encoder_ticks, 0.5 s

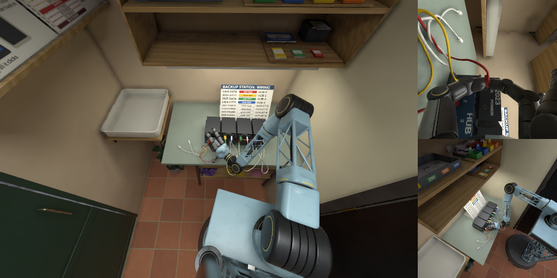R joints 2 83 20 120 -55 -85 -28, 562 387 107, 49 87 0, 1 0 100, 3, tips 0 -15 156, 30 126 155, 0 11 159, -30 121 160. Torso joints 701. Base. Camera 8 223 999, 53 16 -83, 28 -96 0
2073,2988,2277,3412,1424,1084,1726,3,0,-15,156,30,126,155,0,11,159,-30,121,160,701,0,0,2048

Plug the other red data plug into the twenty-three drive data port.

2074,2970,2279,3392,1424,1123,1774,0,0,1,146,30,126,155,0,-16,140,-30,123,158,701,0,0,2048
